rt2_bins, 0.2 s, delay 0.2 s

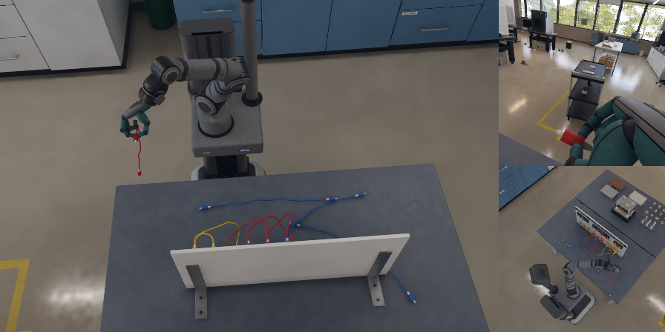R 430 -198 502, 57 -1 -82, -2 -100 0, 3, tips 15 27 90, 15 47 92, 6 38 53. Base. Camera 1243 120 1574, -54 0 -84, 6 100 -3

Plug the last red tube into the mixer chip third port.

0 127 129 130 128 128 128 253 128 128 128 128 128 128 128 128 128 128 128 128
